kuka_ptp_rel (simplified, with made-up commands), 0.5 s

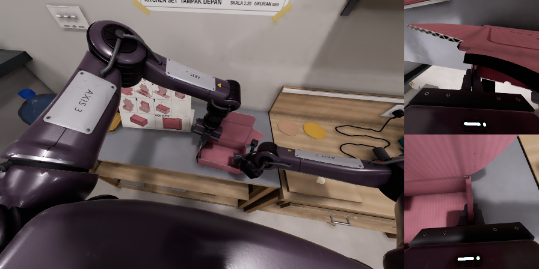R joints 71 40 -108 112 -48 -56 150, 467 -118 24, 57 -2 -82, -5 -100 -2, 10. L joints 106 6 -125 86 -77 27 162, 440 91 124, -23 26 -94, -5 -97 -26, 2. Torso joints 755. Base. Head 13 54. Camera 127 13 656, 57 13 -81, 22 -98 0

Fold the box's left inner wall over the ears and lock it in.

R: PTP_REL {A1 0.02, A2 0.17, A3 -0.47, A4 -0.15, A5 1.02, A6 0.12, A7 -0.67}
R: GRIP(8.4)
L: PTP_REL {A1 -2.76, A2 27.88, A3 1.41, A4 9.35, A5 12.41, A6 -3.03, A7 -15.59}
L: GRIP(42.2)
SET_torso({t1 1.8})
